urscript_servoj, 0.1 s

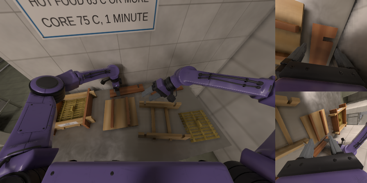R joints 124 56 58 123 -31 -49 55, 418 -55 1080, -1 71 -71, -1 71 71, 50. L joints 98 23 59 67 -51 -78 -15, 618 168 895, 4 1 -100, 97 24 4, 94. Torso joints 784. Base. Head 0 52. Camera 125 0 1494, 62 0 -78, 0 -100 0
servoj([2.1598, 0.9783, 1.0201, 2.1410, -0.5370, -0.8559, 0.9625]) # right
rq_move(119) # right
servoj([1.7081, 0.4025, 1.0231, 1.1675, -0.8941, -1.3613, -0.2614]) # left
rq_move(0) # left
set_torso([0.784])
set_base([0.000, 0.000, 0.0000])
set_head([0.0010, 0.9021])

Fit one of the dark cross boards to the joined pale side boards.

servoj([2.1600, 0.9791, 1.0201, 2.1416, -0.5370, -0.8561, 0.9627]) # right
servoj([1.7015, 0.3995, 1.0218, 1.1632, -0.8994, -1.3540, -0.2637]) # left
